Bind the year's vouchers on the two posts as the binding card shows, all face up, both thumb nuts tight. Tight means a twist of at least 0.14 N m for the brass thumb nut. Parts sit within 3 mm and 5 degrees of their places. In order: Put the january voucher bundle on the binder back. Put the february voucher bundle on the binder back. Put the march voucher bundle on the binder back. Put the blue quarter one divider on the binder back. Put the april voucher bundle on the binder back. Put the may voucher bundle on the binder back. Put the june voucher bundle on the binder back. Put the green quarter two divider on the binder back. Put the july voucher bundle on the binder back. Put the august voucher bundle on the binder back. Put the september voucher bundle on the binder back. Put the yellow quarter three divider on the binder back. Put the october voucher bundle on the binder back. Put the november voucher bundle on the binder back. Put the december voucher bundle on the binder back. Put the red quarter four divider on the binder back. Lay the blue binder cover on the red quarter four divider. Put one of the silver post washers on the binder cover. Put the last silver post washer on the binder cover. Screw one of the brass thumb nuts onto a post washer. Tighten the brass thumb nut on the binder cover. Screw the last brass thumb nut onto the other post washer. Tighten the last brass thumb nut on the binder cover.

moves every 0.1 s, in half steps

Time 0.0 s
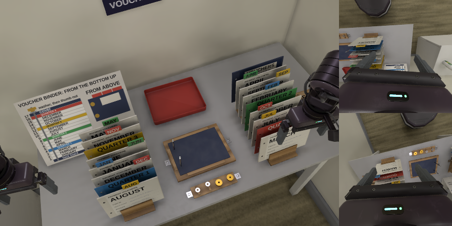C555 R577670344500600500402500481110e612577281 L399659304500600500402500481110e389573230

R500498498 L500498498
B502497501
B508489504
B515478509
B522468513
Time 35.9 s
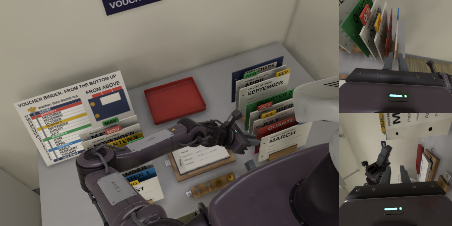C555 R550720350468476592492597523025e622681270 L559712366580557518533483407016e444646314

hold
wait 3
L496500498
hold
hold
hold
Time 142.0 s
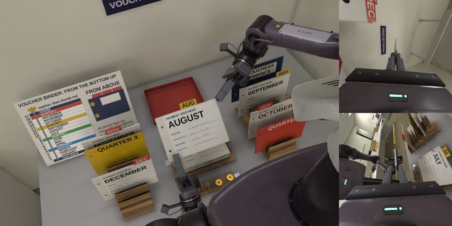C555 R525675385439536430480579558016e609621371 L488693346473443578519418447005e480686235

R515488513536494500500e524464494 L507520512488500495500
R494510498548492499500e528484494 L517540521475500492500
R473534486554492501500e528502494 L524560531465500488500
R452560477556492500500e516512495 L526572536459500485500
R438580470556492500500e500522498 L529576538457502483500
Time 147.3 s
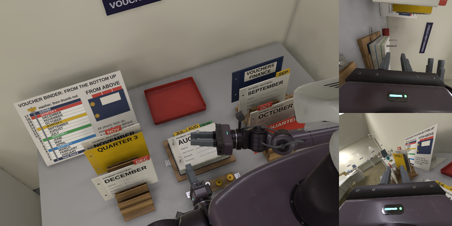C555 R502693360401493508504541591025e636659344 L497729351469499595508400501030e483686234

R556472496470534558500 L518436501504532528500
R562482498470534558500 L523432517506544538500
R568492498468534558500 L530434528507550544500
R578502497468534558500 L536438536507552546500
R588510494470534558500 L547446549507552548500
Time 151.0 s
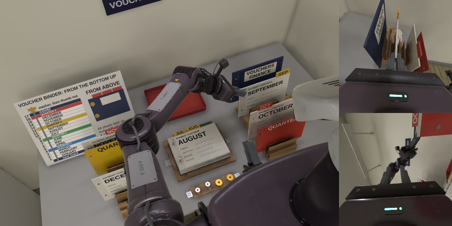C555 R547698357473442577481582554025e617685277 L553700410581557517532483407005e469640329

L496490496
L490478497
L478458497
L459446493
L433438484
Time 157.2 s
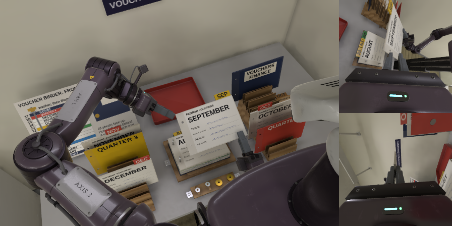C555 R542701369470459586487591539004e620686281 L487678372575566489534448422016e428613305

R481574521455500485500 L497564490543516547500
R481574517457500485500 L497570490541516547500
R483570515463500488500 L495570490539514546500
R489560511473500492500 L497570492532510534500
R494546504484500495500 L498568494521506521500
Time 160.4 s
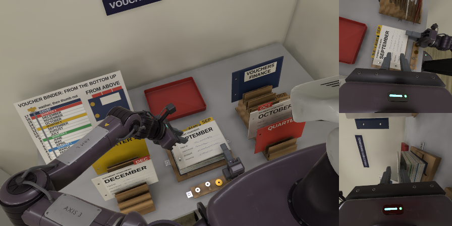C555 R531732372467501595510599502025e611688282 L497705368560576527547494412025e420624290

L561474488516468441500
R505498492 L553468489516468439500e488542431
R509498481 L545462487516468437500e494538438
R514492465 L535458486516468437500
R515480457502498500491 L523456486516468439500
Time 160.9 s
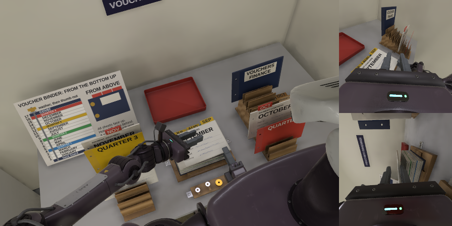C555 R533731366467501594510599502025e613687280 L508695364578529555562473426025e417635272

R508460461510488493500 L513458483516466439500
R494440474517474485500 L505462482516466439500
R479430491525460476500 L499470482516468439500
R468428500532450470500 L495478480516468439500
R452434503536444466500 L488486477514466437500
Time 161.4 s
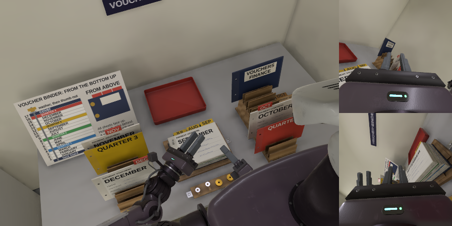C555 R527714362437493577525592529016e632682291 L508687359559479578559446440025e423652264

R434442504536444466500 L480494471514466437500
R416452507536444466500 L474502464516466439500
R402460510536442466500 L469508456516466439500
R399466513534442466500 L463516452516466437500e615594443
R403470512534442464500 L459526449516466439500e637586421
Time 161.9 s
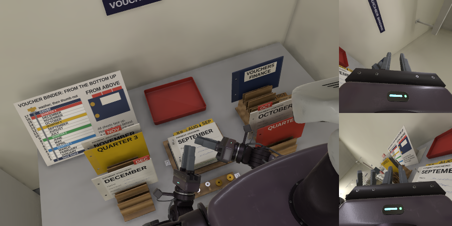C555 R503703365406501533525567570016e638674321 L499689349511447584538424447025e444676254

R409474512536442464500 L458536443516468441500e653568416
R413476514536442466500 L460540442515470445500e659546424
R417478515536442464500 L471534454509476459500e631522444
R421480517534444464500 L482524467504486476500e588508466
R423482521534444464500 L489512483503492488500e547502485
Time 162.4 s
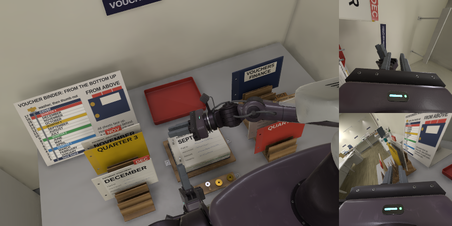C555 R480697369406530485496535594016e619663351 L491698338474442578520418446025e478687237

R427482521534444464500
R435488516532450468500
R444496510526460474500 L500500498
R460500503515476483500
R478502497507490492500
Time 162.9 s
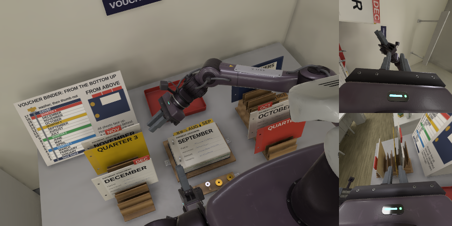C555 R465696373425556464468518593016e587643367 L490698338473442577519418446025e481687236

R492504495
R498502496
hold
hold
R500498498
hold
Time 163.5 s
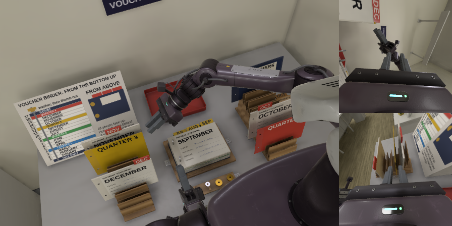C555 R464697373426556464468517593016e584643367 L490698338473442577519418446025e481687236

hold
L502498498
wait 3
L500500500
hold
L500498498
hold
hold
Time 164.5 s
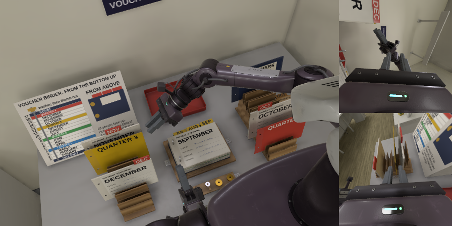C555 R464697373426556464468517593016e584643367 L490698338473442577519418446025e480687236

R494504494
R485512489
R473520484
R465526480
R469522482
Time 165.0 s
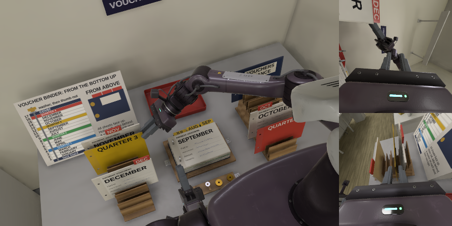C555 R457702369426556464467517593016e578644365 L490698338473442577519418446025e480687236

R479514487500500500484
R494506492
hold
R504498500
R502496500
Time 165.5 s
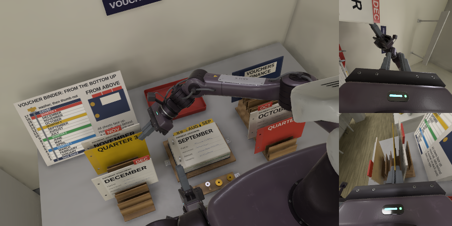C555 R455704368426556464468517593001e575645364 L490698338473442577519418446025e480687236

R502490500
R508478503
R521458513
R535440522
R558432530
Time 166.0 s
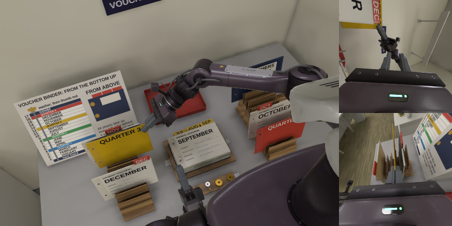C555 R461693372426556464468517593001e580642367 L490698338473442577519418446025e480687236

R579432537
R599446542
R613464545
R623478544
R623486542
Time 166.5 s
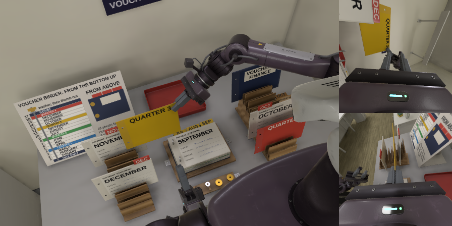C555 R490683384426556464468517593001e604635370 L490698338473442577519418446025e480687236

R619490536496498498500
R606490527488498497500
R583490507471500490500
R559492486457500485500
R540490473449500481500
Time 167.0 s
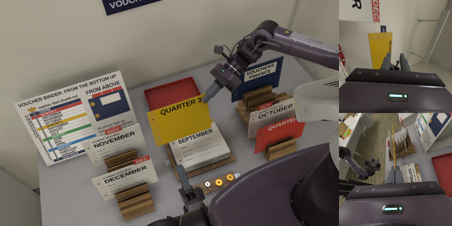C555 R514680387430552451470542586001e617631368 L491698338473442577519418446025e480687236

R530490464443500480500
R528490462441498480500e461484513
R526488466445498481500e467474512
R519490477461500484500e478476507
R511494483477500489500e488484505
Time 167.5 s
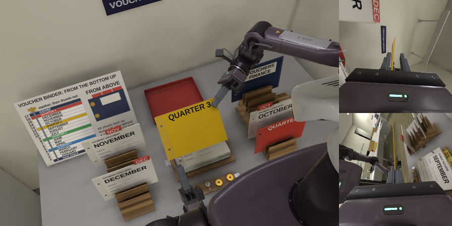C555 R520678380437535430480580557001e611627370 L490698338473442577519418446025e480687236

R505496490490500497500
R503498492496500498500
R502498496498500500500
hold
hold
hold
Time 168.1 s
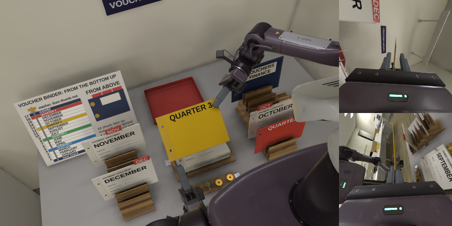C555 R521678379438533429481582554001e611626370 L490698338473442577519418446025e480687236

hold
hold
R498498494
hold
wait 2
L496494504
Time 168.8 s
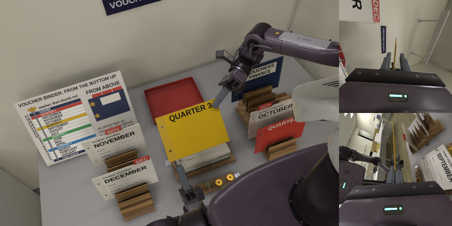C555 R520678379438533429481582554001e611626370 L490698338473442577519418446025e480687236

L493488512e494498500
L490480525500502500500e492498499
L488474531e488498501
L490476527e490500503
L491484519500500500475e494500502
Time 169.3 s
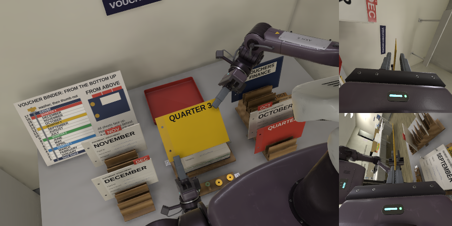C555 R520678379438533429481582554001e611626370 L488692345473442577519418446025e478687236

L496492506
hold
hold
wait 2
R500498498500500500515
hold
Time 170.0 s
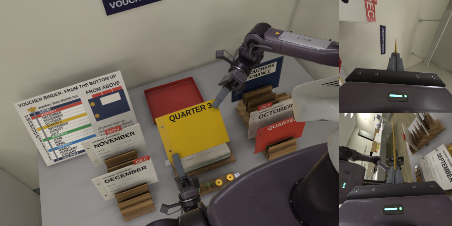C555 R520678379438533429481582554001e611626370 L487692346473442577519418446001e478687236

hold
hold
R500498496
hold
R500498498
R506496504
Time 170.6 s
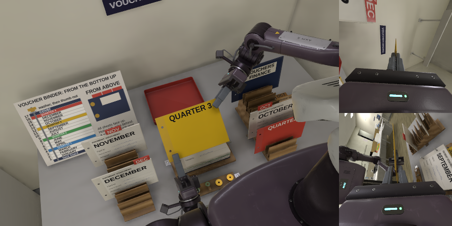C555 R520677379438533429481582554016e611626370 L487692346473442577519418446001e478687236

R513492509
R521488521504498500500
R526482528508498499500 L500500500
R522482525522496501500 L502508504494500496500
R513490515536494500500 L509520509488500495500
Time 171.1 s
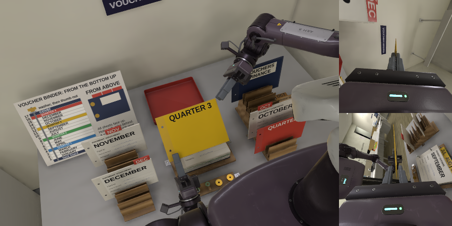C555 R526674386439539431480577561016e610618371 L488693347473444578518417447001e478687236

R494510498546492501500 L517542519475500492500
R473534486554490501500 L524560531465500486500
R452560475556490500500 L528572536459500485500
R438580470556492500500 L529576538455500485500
R432590466556492500500 L528576536457500485500
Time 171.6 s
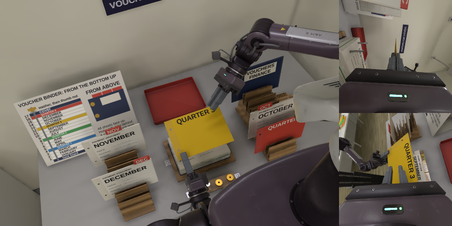C555 R517686382444568452473540588016e616620370 L494709355468476592508403477001e480687237

R430590464554492503500 L526572530461500484500
R432588466548494501500 L519564519471500488500
R438582470540494501500 L511548509484500493500
R444574474528496500500 L504532504
R453564479514500501500 L502516500
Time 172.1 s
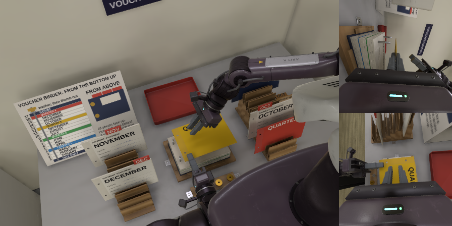C555 R499709375446581479467502594016e606628371 L499725360466500594500400500001e485689240

R469546484506500500500 L500506498500502500500
R483528489502500500500 L500500498
R492512497
R498504496
hold
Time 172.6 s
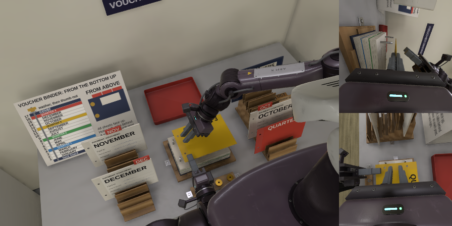C555 R494717373446582481467500594016e601632371 L499726360467500595500400500001e485689240

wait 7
R500498500
hold
hold
hold
R502500498 L494500494
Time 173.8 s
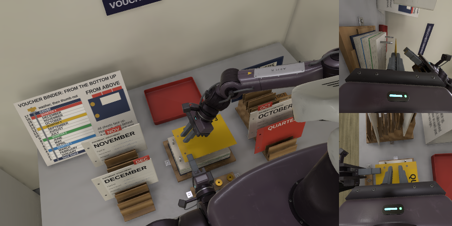C555 R494717373446582481467500594016e601632371 L499726360467500595500400500001e485689240

L486504493
L477506489
L473508490
L481508491
R500498498 L492510495
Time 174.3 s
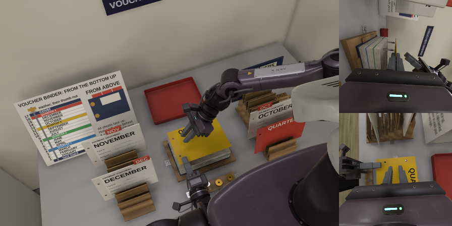C555 R494717373446582481467500594016e601632371 L493728359467500595500400500001e482688239

L498514496
L502516498500500502500
L502518500
L500516500500500502500
L500508498
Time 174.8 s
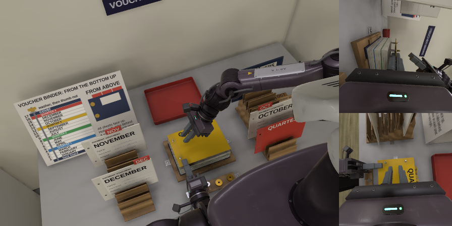C555 R494717373446582481467500594016e601632371 L493733359467500595501400500001e484689240

hold
hold
R497494490497504508509 L500500498500500502515
R495488480491510519500 L500500498500500502508
R494480468482518531500
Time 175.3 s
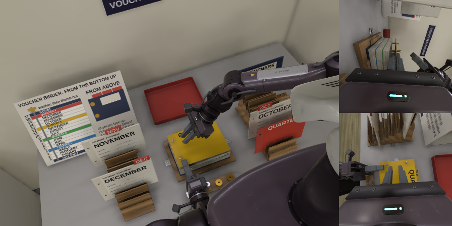C555 R494716371440578481470501595018e605635370 L493733359468500595502400500001e484689241

R493468460475526546500
R497458458469530554500
R502452464470532556500 L502498496
R510446473470534556500 L503498490
R519444479468534558500 L505498482
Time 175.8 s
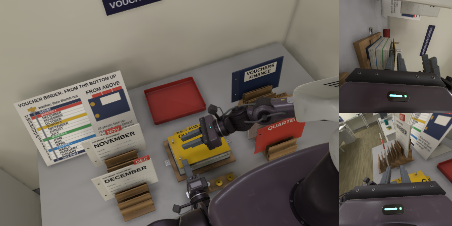C555 R494705362407536487494519598025e627650357 L494733358467500595502400500008e484689240

R531444484468534558500 L510494469
R539446489470534558500 L515486459
R548450493470534558500 L518468465501508508500
R552460495470532558500 L517448481503518518508
R556472498470532558500 L520436501504532528500
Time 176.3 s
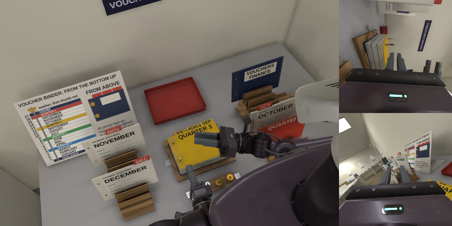C555 R505691360403483515506547588025e638663339 L498726350474497596509400499008e478686233

R560482498470534558500e487566423 L525432516506544538500
R570492498468534558500 L532434524507550546500
R578500497468534558500 L540442528507550548500
R588510494470534558500 L554452537507552548500
R594518492470534558500 L567462544507552546500
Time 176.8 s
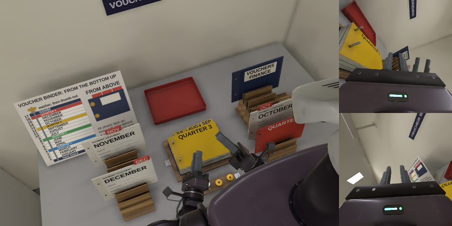C555 R525690360433448552498572569025e632680314 L508710357521491597544412482016e450678241

R596528490470532556500e442546343 L571470548507552546500
R591534488471530552500e433528330 L571476548507554548500
R573532487478524537500e439510366 L569480546505552548500
R548524491488516525500e452500413 L567484544505552548500
R524512496493508512500e471500456 L565486542505552548500
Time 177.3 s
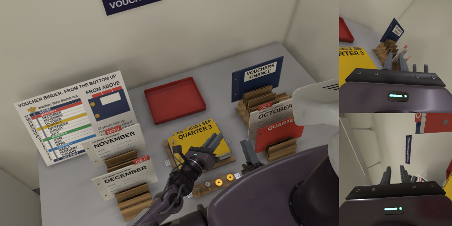C555 R546697357471442576482581555025e618686279 L527704370566505575562439450016e437671263

R508504499 L561488542505552548500
L557488540505552548500
L552490537505552550500
L546490535505552548500
L540492535505550546500
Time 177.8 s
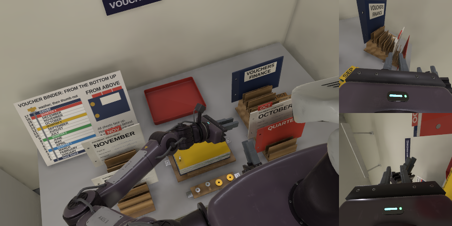C555 R547698357472443577481582554025e617685277 L542701380585536539550470419016e438659295

L538498532505544542500
L538504526502534534500
L531506516501520520500
L520506507501508508500
L508504499
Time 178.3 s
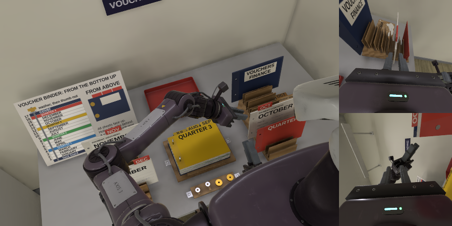C555 R547698358473443577481582554025e617685277 L551703387581556518533482407016e449648316

L504500498
hold
hold
hold
hold
L508504499
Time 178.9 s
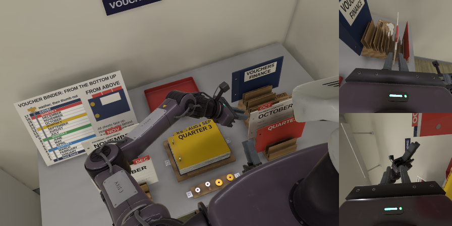C555 R547698357472443577481582554025e617685277 L551703387581557518533482407016e449649316

L518512503
L530520504
L538524506
L534522506
L524514504502500500484
